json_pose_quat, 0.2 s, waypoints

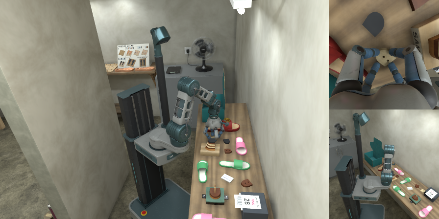R 232 330 25, 0 0 -100, -58 -82 1, 41, tips 0 -30 158, 31 0 158, 0 30 157, -30 0 157. Base. Camera 1125 -752 1073, -69 53 -50, 65 75 -11
{"arm": {"position": [0.232, 0.330, 0.025], "rotation": [0.003, 0.953, -0.302, -0.001], "gripper": 0.041, "thumb": [0.000, -0.030, 0.158], "index": [0.031, 0.000, 0.158], "middle": [0.000, 0.030, 0.157], "ring": [-0.030, 0.000, 0.157]}, "base": [0.000, 0.000, 0.000]}

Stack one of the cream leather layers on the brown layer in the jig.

{"arm": {"position": [0.231, 0.330, 0.021], "gripper": 0.019, "thumb": [0.000, -0.022, 0.158], "index": [0.023, 0.000, 0.158], "middle": [0.000, 0.025, 0.157], "ring": [-0.022, 0.000, 0.157]}}
